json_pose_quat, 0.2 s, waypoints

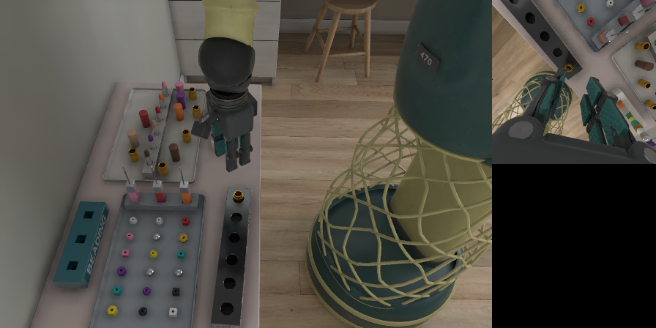R 576 -32 188, 0 0 -100, 20 -98 0, 34. Camera 716 446 796, -20 -57 -79, -94 34 0
{"arm": {"position": [0.576, -0.032, 0.188], "rotation": [0.000, -0.995, -0.099, 0.001], "gripper": 0.034}}

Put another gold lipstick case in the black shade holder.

{"arm": {"position": [0.585, -0.068, 0.220], "rotation": [-0.004, -0.989, -0.151, 0.003]}}
